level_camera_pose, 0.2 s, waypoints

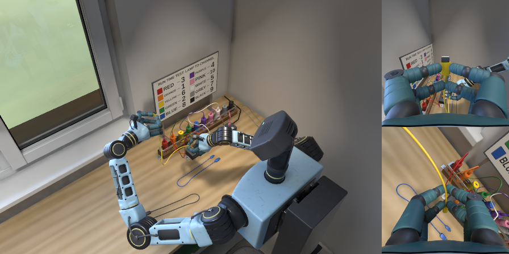R -12 1140 1017, -64 69 33, 6 -39 92, 0, tips 19 -4 131, 19 6 131, -19 9 131, -19 -8 131. L -143 845 915, 63 0 78, 78 0 -63, 10, tips 19 13 109, 19 -13 108, -19 -6 110, -19 6 110. Base. Camera 1294, -1 70 71, 100 2 0
R497785504436569533506461592000t500500500i500500500m500500500r500500500 L464711479563500578578500437010t500500500i500500500m500500500r500500500 B500500500

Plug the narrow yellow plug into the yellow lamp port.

R494778517435550557549471582000t500511495i500483491m500484492r500516492 L449713484543500590590500457000t500498499i500503499m500505497r500495497
